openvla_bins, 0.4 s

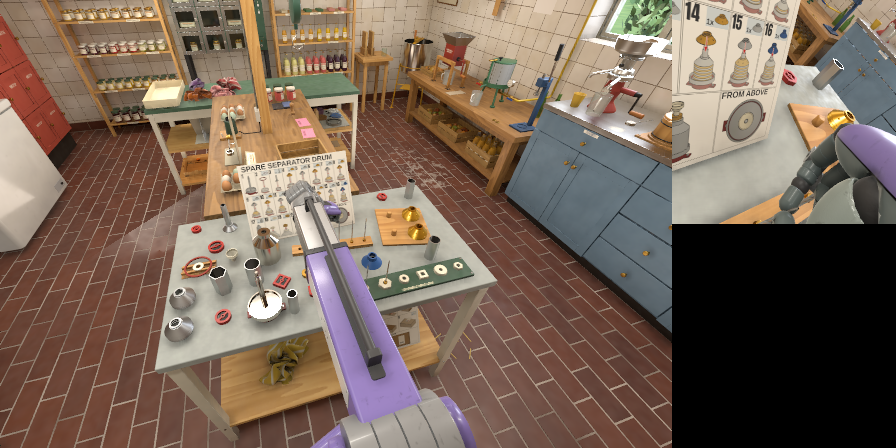R -35 4 1058, 0 74 67, 71 -47 52, 0, tips 18 39 104, 20 54 103, 7 32 75, -8 28 68, -17 31 59. Base. Camera 833, 0 -74 -67

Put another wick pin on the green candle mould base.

128 113 115 128 128 128 0 128 128 128 128 128 128 128 129 127 128 129 127 128 128 128 128 128 128
